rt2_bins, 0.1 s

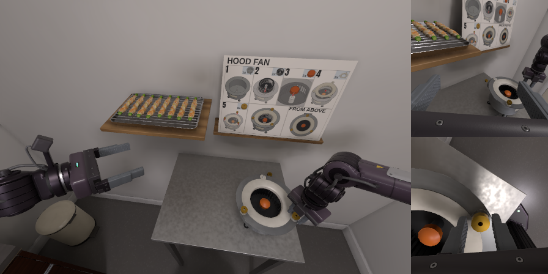R 358 -333 158, -1 0 -100, -88 -48 0, 34. L 393 194 447, 56 -80 -22, -79 -60 14, 110. Base. Head 0 44. Camera 136 0 775, 72 0 -70, 0 -100 0

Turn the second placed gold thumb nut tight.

0 128 127 129 128 128 172 176 128 128 128 128 128 128 0 128 128 128 128 128
